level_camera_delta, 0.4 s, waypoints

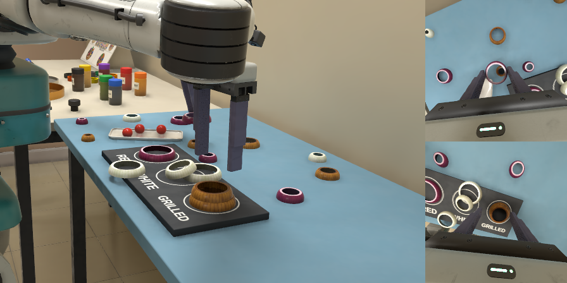R 23 270 815, 2 100 2, 60 0 -80, 83. L -22 285 1163, 26 96 8, 27 1 -96, 66. Camera 361, 2 29 96, 100 -5 0

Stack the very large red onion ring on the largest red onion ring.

R516497566501499498500 L450505413499506501499
